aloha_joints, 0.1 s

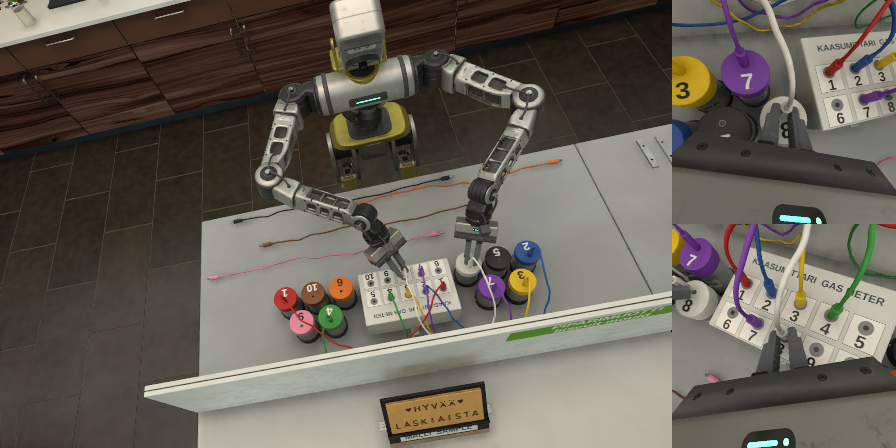R joints 90 23 -97 83 70 -50 34, 595 -12 130, 51 35 -79, 57 -82 0, 12. L joints 94 46 -104 91 74 -45 31, 603 186 124, 57 -24 -79, -39 -92 0, 12. Torso joints 428. Base. Camera 1112 -72 1351, -50 -7 -86, 14 98 -17
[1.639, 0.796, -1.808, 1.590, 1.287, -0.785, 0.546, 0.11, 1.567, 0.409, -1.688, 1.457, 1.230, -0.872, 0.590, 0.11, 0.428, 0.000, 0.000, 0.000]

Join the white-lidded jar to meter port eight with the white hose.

[1.597, 0.763, -1.816, 1.526, 1.312, -0.783, 0.514, 0.00, 1.530, 0.381, -1.698, 1.389, 1.256, -0.873, 0.548, 0.00, 0.427, 0.000, 0.000, 0.000]
